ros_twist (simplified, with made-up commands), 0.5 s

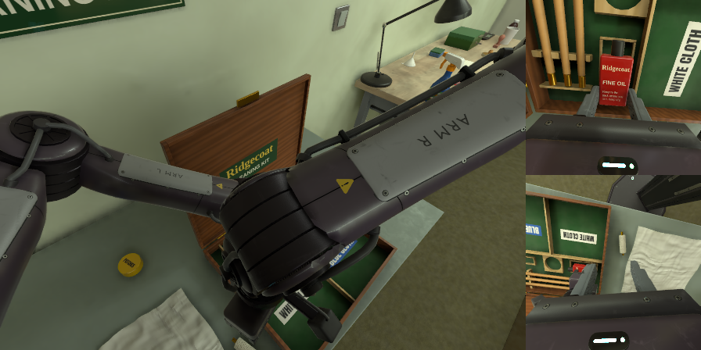R 259 0 239, -1 -1 -100, -84 54 0, 55. L 404 35 52, 0 0 -100, -72 -69 0, 45. Base. Head 0 46. Camera 137 0 689, 69 0 -72, 0 -100 0

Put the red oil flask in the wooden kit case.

right_twist: {linear: {x: 0.000, y: 0.000, z: 0.000}, angular: {x: 0.00, y: 0.00, z: 0.00}}
right_gripper: {position: 0.055}
left_twist: {linear: {x: 0.001, y: 0.003, z: -0.002}, angular: {x: 0.00, y: 0.00, z: 0.00}}
left_gripper: {position: 0.037}
cmd_vel: {linear: {x: 0.000, y: 0.000}, angular: {z: 0.000}}
head: {pan: 0.00, tilt: 0.00}
